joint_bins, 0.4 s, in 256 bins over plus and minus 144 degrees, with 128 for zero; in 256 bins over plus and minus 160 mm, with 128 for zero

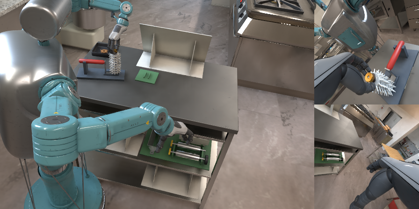R joints 40 120 -39 128 92 -38 27, 386 -442 197, 0 0 -100, 100 0 0, 96, tips 15 -12 123, 21 106 124, 4 106 125. L joints 118 49 -115 82 139 -96 -111, 445 281 176, 0 1 -100, 77 64 1, 31, tips 14 -24 124, 24 -70 125, 6 -70 125. Torso joints 291. Base. Camera 2 -919 904, 40 64 -66, 88 -46 9

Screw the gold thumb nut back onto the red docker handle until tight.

128 128 128 128 128 128 128 255 128 128 128 128 128 128 128 128 128 137 143 122 145 122 154 167 87 128 128 128 128 128 128 128 128 128 128 128 128 128
